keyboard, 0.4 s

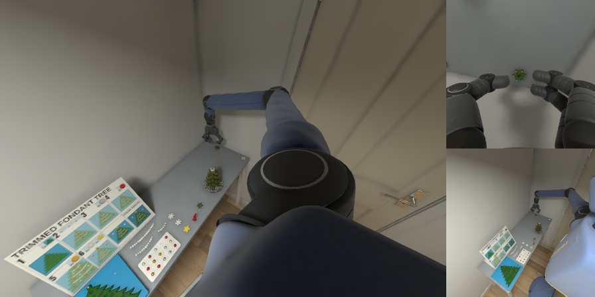R -78 786 922, 5 99 13, -92 0 39, 38, tips 0 -31 159, 15 29 160, -15 30 160. Base. Head -55 43. Camera 899, 0 68 73, 100 0 0

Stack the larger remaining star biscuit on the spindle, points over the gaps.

> d15 f41 w38 e8
